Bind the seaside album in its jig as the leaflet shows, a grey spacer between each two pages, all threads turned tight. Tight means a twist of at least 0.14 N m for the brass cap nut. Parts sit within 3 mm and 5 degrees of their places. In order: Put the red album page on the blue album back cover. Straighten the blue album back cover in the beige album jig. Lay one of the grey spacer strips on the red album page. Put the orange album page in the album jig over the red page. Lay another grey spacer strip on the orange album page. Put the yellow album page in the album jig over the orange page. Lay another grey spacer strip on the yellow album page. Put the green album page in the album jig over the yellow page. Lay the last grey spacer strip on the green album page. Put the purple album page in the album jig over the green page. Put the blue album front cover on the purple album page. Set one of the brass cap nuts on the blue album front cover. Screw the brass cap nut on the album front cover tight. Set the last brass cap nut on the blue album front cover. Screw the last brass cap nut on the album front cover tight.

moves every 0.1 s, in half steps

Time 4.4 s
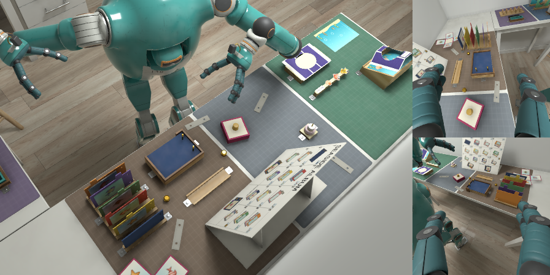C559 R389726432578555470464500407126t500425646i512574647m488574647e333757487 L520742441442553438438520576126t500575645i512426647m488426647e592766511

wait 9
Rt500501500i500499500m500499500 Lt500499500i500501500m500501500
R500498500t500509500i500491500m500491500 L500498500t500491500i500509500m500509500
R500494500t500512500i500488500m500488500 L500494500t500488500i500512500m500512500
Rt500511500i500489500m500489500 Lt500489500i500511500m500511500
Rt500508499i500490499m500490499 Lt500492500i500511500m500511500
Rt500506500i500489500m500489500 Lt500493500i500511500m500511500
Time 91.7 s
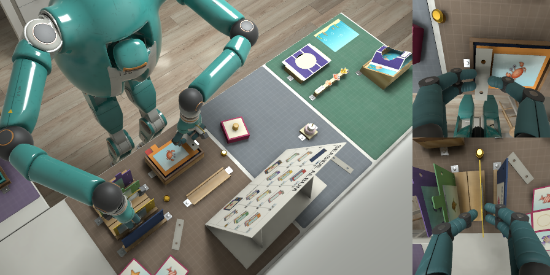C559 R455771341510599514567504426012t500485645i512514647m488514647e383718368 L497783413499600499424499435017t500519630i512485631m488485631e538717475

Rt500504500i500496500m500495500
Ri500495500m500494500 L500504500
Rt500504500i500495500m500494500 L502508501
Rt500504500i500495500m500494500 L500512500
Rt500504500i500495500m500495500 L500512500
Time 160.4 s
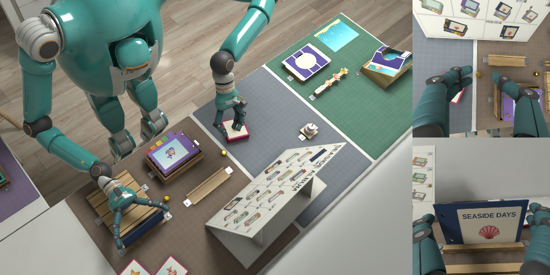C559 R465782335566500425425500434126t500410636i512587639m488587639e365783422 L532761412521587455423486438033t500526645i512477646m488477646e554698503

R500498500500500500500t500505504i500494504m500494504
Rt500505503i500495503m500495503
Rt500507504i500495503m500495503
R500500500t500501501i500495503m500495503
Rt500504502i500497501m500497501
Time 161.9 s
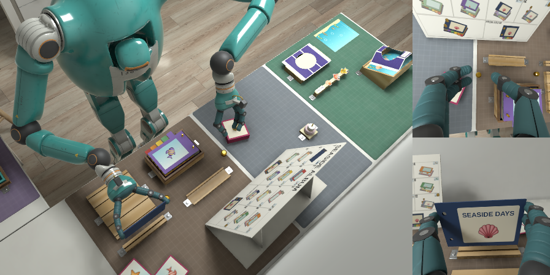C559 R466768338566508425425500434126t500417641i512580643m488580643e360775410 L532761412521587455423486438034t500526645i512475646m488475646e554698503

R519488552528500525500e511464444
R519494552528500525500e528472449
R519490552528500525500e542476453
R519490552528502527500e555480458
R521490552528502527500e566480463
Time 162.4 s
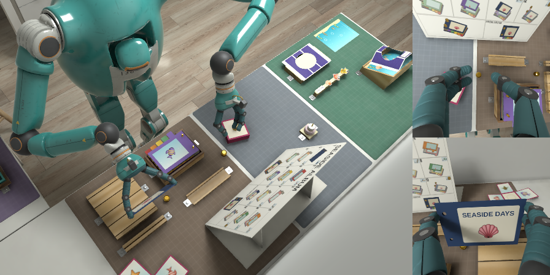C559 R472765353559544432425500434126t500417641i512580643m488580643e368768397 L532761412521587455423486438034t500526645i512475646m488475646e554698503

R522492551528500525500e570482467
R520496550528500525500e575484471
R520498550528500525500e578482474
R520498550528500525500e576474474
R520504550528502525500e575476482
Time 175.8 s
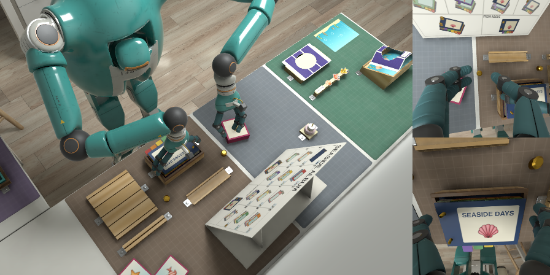C559 R489787399504600499425502434126t500407633i512592635m488591635e415744382 L532764412517589458418490444034t500526645i512475646m488475646e554698502

R500498500 L499526497520532500500
R500478500 L497528497520534500500
R499454497498500499500 L497528497520534500500
R487440484493500495500 L497528497522532500500
R470442468487500490500 L497528497522532500500
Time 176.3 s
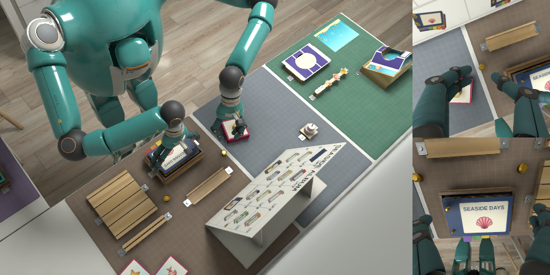C559 R487777397507600495425502434126t500407633i512592635m488591635e414741381 L531771411506596473404498471034t500526645i512475646m488475646e552700497

R457448452480500485500 L498526495520534500500
R450454440475500481500 L497528497520534500500
R445458435474500480500e415476470 L497528497520532500500
R445460435472502479500e411474475 L497528497522532500500
R445460435472502479500e407476483 L498530495520532500500
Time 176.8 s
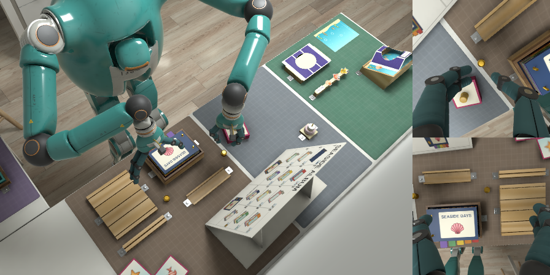C559 R473764380524593472424500434126t500407633i512592635m488591635e394734373 L530779411500600491400500501034t500526645i512475646m488475646e548704487

R447460436474500480500e404476490 L496536494518532499500
R448462439474500480500 L497548497513522499500
R451464440475500481500 L498554499509512499500
R458470450478500484500 L502540501
R469474461483500489500 L500514500500502500500
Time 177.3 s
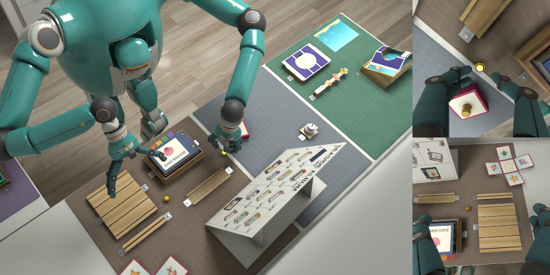C559 R461755364539579453424498435126t500407633i512592635m488591635e370729373 L530790410500600500401500515034t500526645i512475646m488475646e544711480

R482484477491500492500
hold
hold
hold
hold
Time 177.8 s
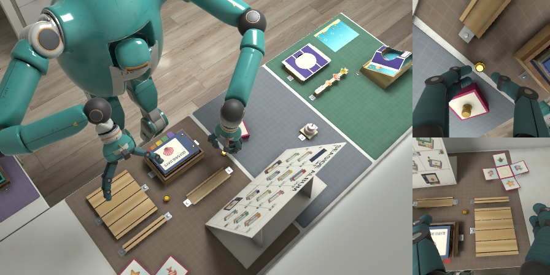C559 R460753362541577451424499435126t500407633i512592635m488591635e365727374 L529790410500600500401500516034t500526645i512475646m488475646e544711481

L500512496
L499524491
L499528493
L500522496
L500518500
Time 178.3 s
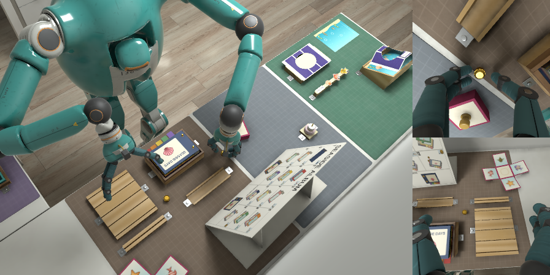C559 R460753362541577451424499435126t500407633i512592635m488591635e365727374 L529795409500600500401500515034t500526645i512475646m488475646e542714479

L500518500
hold
L500504500
hold
hold
L500504500
L500506500
Li500499501
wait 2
L500504500t500492500i500507500m500507500
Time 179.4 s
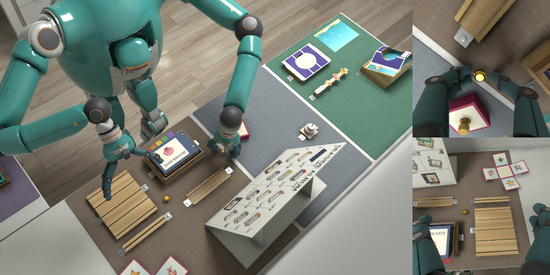C559 R459753362541577451424499435126t500407633i512592635m488591635e365727374 L529797409500600500401500515034t500526645i512476646m488475646e542716479

L500502500t500488500i500511500m500511500
Lt500489500i500511500m500511500
Lt500491497i500507498m500506498
Lt500483492i500512495m500513495
Lt500478488i500516493m500517492
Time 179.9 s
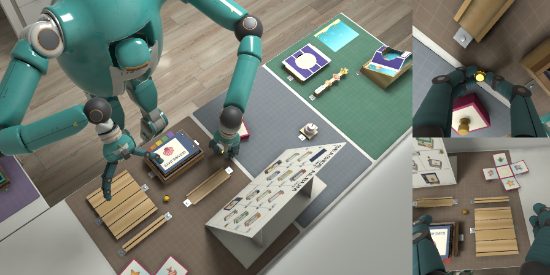C559 R459753362541577451424499435126t500407633i512592635m488591635e365727374 L529797409500600500401500516012t500514644i512486645m488485646e542716479

Lt500480490
Lm500517493
hold
hold
Li500515494
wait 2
L500488500
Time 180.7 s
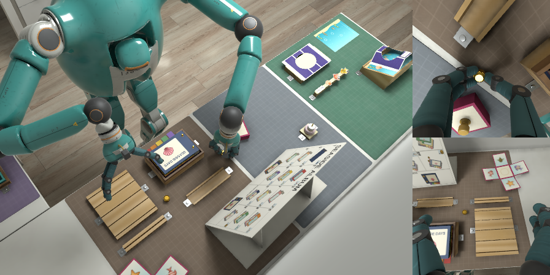C559 R460753362541577451424499435126t500407633i512592635m488591635e365727374 L529797409500600500401500516009t500513643i512487645m488486645e542716479

L500476500
L500460500
L497452501500498500500
L492442499500490500500
L483444499500480500500
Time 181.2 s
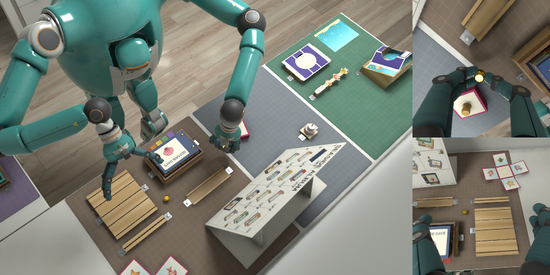C559 R460753362541577451424499435126t500407633i512592635m488591635e365727374 L529787409500600500401500512009t500513643i512487645m488486645e543710480

L471462496500470500500
L466482499502464501500e491482490
L464492498502462501500
L465494496500460500500
L462498497500460500500
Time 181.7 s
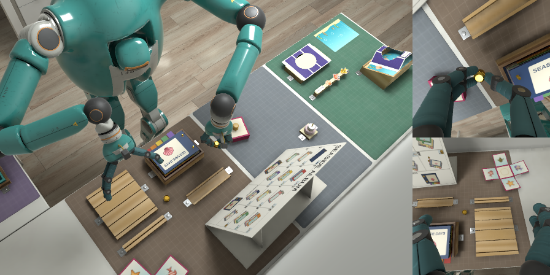C559 R460753362541577451424499435126t500407633i512592635m488591635e365727374 L520781408500600500402500480009t500513643i512487645m488486645e542705478

L464494498501462498500
L464492498501462498500
L462494497500462500500
L465494496500460500500
L465494496500460500500
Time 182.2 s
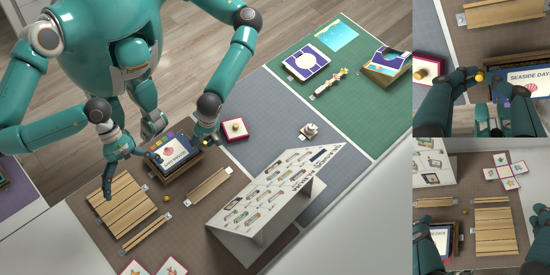C559 R460753362541577451424499435126t500407633i512592635m488591635e365727374 L510779407500600500416500447009t500513643i512487645m488486645e539704474

L464494498500462500500
L466494499500464500500
L471494496500468500500t500482492i500516493
L477496497500476500500
L487498499500486500500
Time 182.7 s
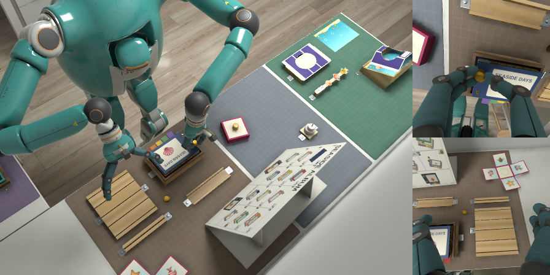C559 R460753362541577451424499435126t500407633i512592635m488591635e365727374 L502778407500600500436500423009t500513644i512487645m488486645e536703471

hold
hold
hold
L500504500
L498508499
L498510499
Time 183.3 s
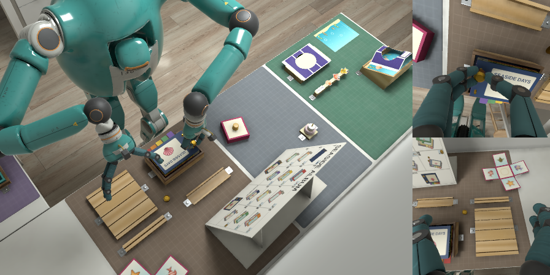C559 R460753362541577451424499435126t500407633i512592635m488591635e365727374 L501778407500600500437500422009t500514644i512487645m488486645e536703470

L498510499
L500510500
L500508500
L500506500
L500506500
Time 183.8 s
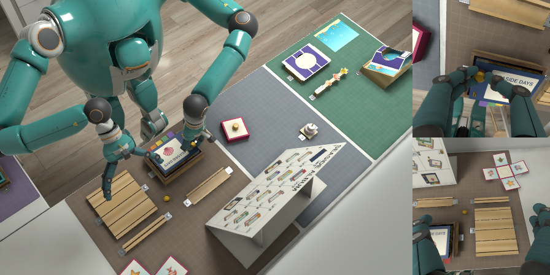C559 R460753362541577451424499435126t500407633i512592635m488591635e365727374 L501781406500600500437500422009t500514644i512487645m488486645e535704470

hold
hold
hold
L499502502
L500506500500502500500
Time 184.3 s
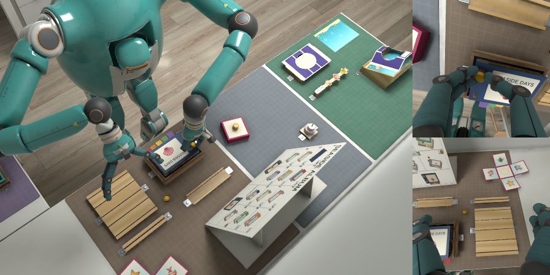C559 R460753362541577451424499435126t500407633i512592635m488591635e365727374 L501781406500600500437500422009t500514644i512487645m488486645e535705470

L500508500500504500500
L500506500500510500500
L499502502500546500500
L497502503499586502500
L498502504499606502500
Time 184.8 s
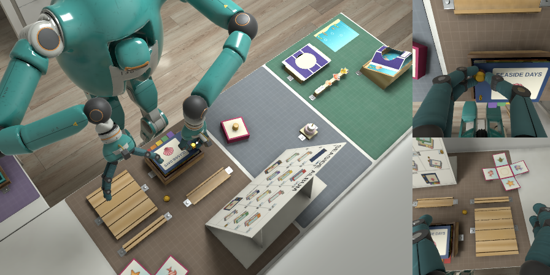C559 R460753362541577451424499435126t500407633i512592635m488591635e365727374 L501782406501600500420500440009t500514644i512487645m488487645e535706470

L498502504499610502500
L498502504500610500500
L498502504500608500500
L500502504502608501500e500496500
L500502504502610501500
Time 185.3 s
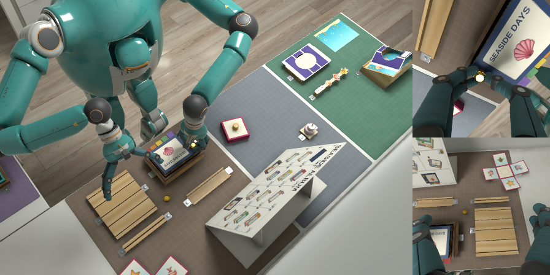C559 R460753362541577451424499435126t500407633i512592635m488591635e365727374 L501782407500600500410500544009t500514644i512487645m488487645e536706471

L500502504499610502500
L501502503499610502500
L501502503502610501500
L501500503502608501500
L502502501499608502500
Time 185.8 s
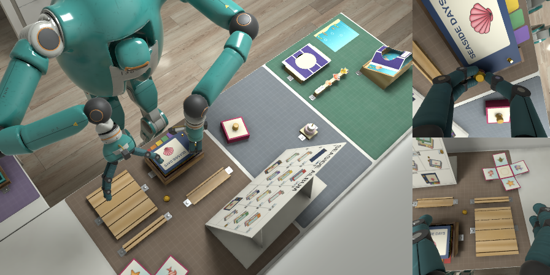C559 R460753362541577451424499435126t500407633i512592635m488591635e365727374 L501782408500600500490500599009t500514644i512487645m488487645e536707471

L502502501499602502500
L502500501500564500500
L500500500500524500500
hold
hold
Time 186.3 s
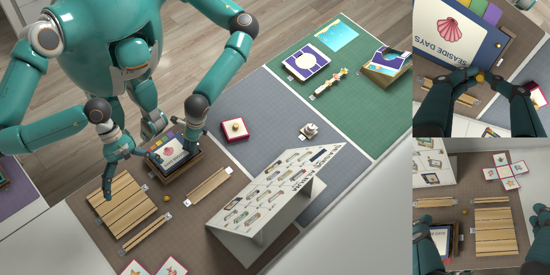C559 R460753362541577451424499435126t500407633i512592635m488591635e365727374 L502782407500600499538501592009t500514644i512487645m488487645e537707472

L499500502500500500500t500485494i500511496m500512496
L499500502501502498500t500495498i500504499m500504499
Lt500501500i500499500m500499500
L499500502502496501500t500502500i500498500m500498500
L499500502502456501500t500503500i500497500m500497500
